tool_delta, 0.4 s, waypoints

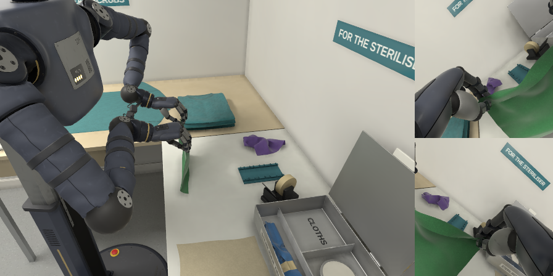R -82 540 758, 48 87 15, 82 -50 27, 0, tips 14 39 125, 21 50 125, 4 49 126, -12 47 122, -27 48 109. L -114 561 954, 48 88 1, -88 48 -2, 1, tips 16 -41 123, 21 -56 124, 4 -57 125, -13 -52 122, -28 -54 109. Base. Camera 1611, -1 56 83, 100 1 0

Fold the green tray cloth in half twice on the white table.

R498526479t501512496i499493497m500495498r500501499l500500500 L499476478502499500499t500498499i500502499m500500500r500500500l500500500 B500500500
